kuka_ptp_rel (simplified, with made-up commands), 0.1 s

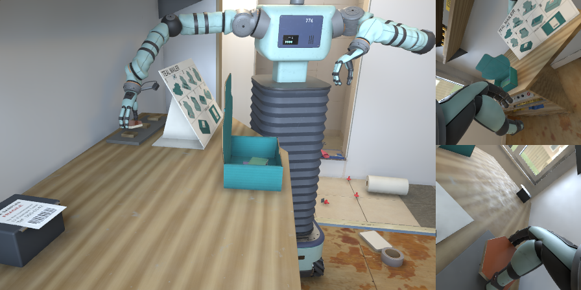R joints -13 91 -24 72 122 -20 -14, 316 -701 63, -1 -3 -100, 95 -31 0, 74, tips 13 -7 104, 17 79 105, 3 80 105. L joints 59 53 -53 123 85 -72 27, 408 54 221, 17 0 -98, -33 94 -6, 36, tips 13 -15 105, 18 -64 105, 4 -64 105. Torso joints 343. Base. Camera 1513 -504 416, -93 10 -35, 10 99 0

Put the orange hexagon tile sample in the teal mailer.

R: PTP_REL {A1 -0.54, A2 1.63, A3 0.92, A4 0.49, A5 1.10, A6 -0.98, A7 0.66}
R: GRIP(59.2)
R: SET_thumb({thumb_x -1.4, thumb_y 0.2, thumb_z 0.1})
L: PTP_REL {A1 -0.04, A2 0.05, A3 0.03, A4 0.01, A5 0.02, A6 0.04, A7 -0.06}
